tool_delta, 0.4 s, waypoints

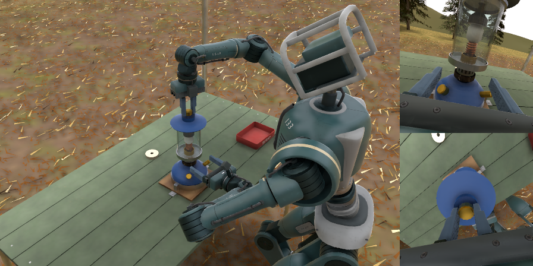R -42 688 1165, 1 100 -1, 88 0 48, 27. L 10 886 1108, -68 0 73, 73 0 68, 90. Base. Camera 1015, 0 56 83, 100 0 0

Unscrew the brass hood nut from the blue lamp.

R502500500501500399474 L500500500 B500500500
